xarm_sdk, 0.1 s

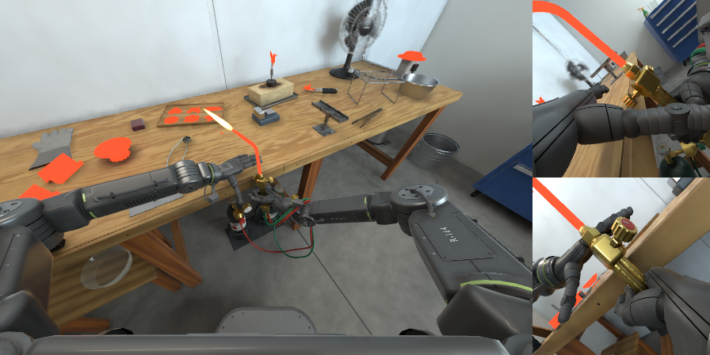R 468 60 742, -32 95 5, 95 32 6, 0, tips 19 54 91, 17 37 54, 5 33 53, -8 31 50, -17 29 46. L 532 76 774, 27 -32 -91, -58 69 -42, 81, tips 89 15 58, 22 -120 81, 4 -129 86, -15 -122 82, -33 -103 72. Base. Head 0 49. Camera 132 1 1240, 66 0 -75, 0 -100 0
right.set_servo_cartesian([467.8, 59.7, 741.7, 48.4, -85.7, -119.8])
right.set_gripper_position(0)
right.move_thumb(19.3, 54.4, 90.9)
right.move_index(17.2, 36.9, 54.0)
right.move_middle(4.8, 33.2, 53.2)
right.move_ring(-8.0, 31.2, 49.7)
right.move_little(-17.4, 29.4, 46.0)
left.set_servo_cartesian([531.6, 75.9, 774.3, -155.2, -0.2, -140.0])
left.set_gripper_position(850)
left.move_thumb(89.3, 14.7, 57.9)
left.move_index(22.3, -120.3, 81.3)
left.move_middle(3.8, -128.6, 85.8)
left.move_ring(-15.0, -121.8, 82.2)
left.move_little(-33.3, -102.9, 72.0)
base.move(0.0, 0.0, 0.0)
head.move(0.1, 48.6)

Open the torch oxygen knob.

right.set_servo_cartesian([467.8, 59.7, 741.9, 52.9, -85.5, -124.5])
right.move_thumb(20.5, 64.3, 83.4)
right.move_index(17.2, 37.8, 51.6)
right.move_middle(4.7, 33.9, 52.5)
right.move_ring(-8.5, 34.5, 48.1)
right.move_little(-17.2, 31.5, 43.6)
left.set_servo_cartesian([531.5, 75.9, 774.1, -155.2, -0.2, -140.0])
left.move_thumb(89.0, 15.0, 58.2)
left.move_index(22.4, -120.9, 80.9)
left.move_middle(3.7, -128.6, 85.7)
left.move_ring(-15.0, -122.7, 80.8)
left.move_little(-33.4, -102.4, 72.4)
base.move(-0.1, 0.1, 0.0)
